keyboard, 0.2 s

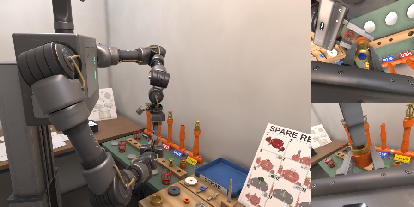R 6 483 1049, 19 1 98, 98 0 -19, 37. L 4 436 1040, 0 100 1, -9 -1 100, 28. Base. Camera 668, 0 25 97, 100 -1 0

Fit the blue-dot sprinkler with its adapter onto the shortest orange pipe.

R> x6 L> e23 x28
